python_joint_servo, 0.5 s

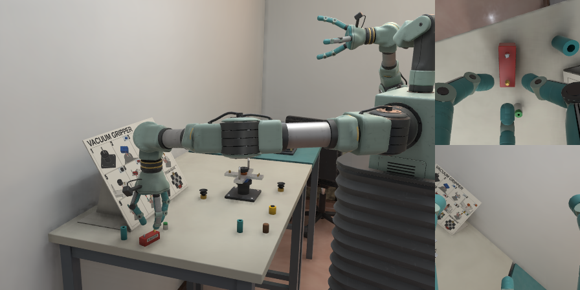R joints 89 59 -19 130 -124 90 -84, 424 -217 561, 82 57 -7, 58 -81 12, 142, tips 0 -82 147, 71 41 147, -71 41 147. L joints 91 54 -102 56 -112 97 5, 559 518 57, 0 0 -100, 84 55 0, 37, tips 0 27 146, 22 -13 146, -23 -14 147. Torso joints 361. Base. Camera -241 1242 538, 60 -76 -24, -78 -62 1
right.servo_j([1.548, 1.027, -0.325, 2.270, -2.162, 1.571, -1.470])
right.gripper.move(0.142)
right.move_thumb(0.000, -0.082, 0.147)
right.move_index(0.071, 0.041, 0.147)
right.move_middle(-0.071, 0.041, 0.147)
left.servo_j([1.597, 0.943, -1.786, 0.979, -1.963, 1.696, 0.087])
left.gripper.move(0.037)
left.move_thumb(0.000, 0.027, 0.146)
left.move_index(0.022, -0.013, 0.146)
left.move_middle(-0.023, -0.014, 0.147)
torso.move(0.361)
base.move(0.000, 0.000, 0.000)

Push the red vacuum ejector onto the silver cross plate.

left.servo_j([1.561, 0.937, -1.775, 0.977, -1.957, 1.662, 0.116])
left.gripper.move(0.042)
left.move_thumb(0.000, 0.029, 0.146)
left.move_index(0.025, -0.014, 0.146)
left.move_middle(-0.025, -0.015, 0.147)
